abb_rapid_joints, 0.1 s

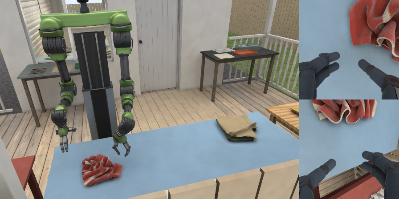R joints 7 -21 113 -1 -103 -7, 376 -250 946, 50 0 -87, 87 0 50, 50, tips 0 -34 146, 12 33 147, -12 32 147. L joints -9 4 82 34 -95 68, 468 107 898, 11 4 -99, -49 -87 -9, 35, tips 0 26 145, 12 -26 147, -12 -26 147. Torso joints 820. Base. Camera 1599 47 1857, -87 20 -45, 24 97 -4
T_ROB_R: MoveAbsJ [6.8,-20.6,113.2,-1.3,-102.7,-7.2], vmax, fine, tool0;
T_ROB_R: g_MoveTo 49.8;
T_ROB_R: Set_thumb [0.0,-34.2,145.8];
T_ROB_R: Set_index [11.5,33.1,147.0];
T_ROB_R: Set_middle [-11.5,32.3,147.0];
T_ROB_L: MoveAbsJ [-8.8,4.0,81.7,33.9,-95.0,67.6], vmax, fine, tool0;
T_ROB_L: g_MoveTo 35.3;
T_ROB_L: Set_thumb [0.0,26.3,145.3];
T_ROB_L: Set_index [11.5,-26.1,146.6];
T_ROB_L: Set_middle [-11.5,-26.1,146.8];
Set_torso [820.0];
Set_base [0.0,0.0,0.0];

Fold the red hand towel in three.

T_ROB_R: g_MoveTo 50.1;
T_ROB_R: Set_thumb [0.0,-34.5,145.8];
T_ROB_R: Set_index [11.5,33.5,147.0];
T_ROB_R: Set_middle [-11.5,32.1,147.0];
T_ROB_L: MoveAbsJ [-10.7,8.6,72.6,37.5,-88.2,74.6], vmax, fine, tool0;
T_ROB_L: g_MoveTo 33.8;
T_ROB_L: Set_thumb [0.0,26.7,145.6];
T_ROB_L: Set_index [11.5,-24.7,146.6];
T_ROB_L: Set_middle [-11.5,-24.4,146.9];
Set_base [-0.1,0.2,0.0];
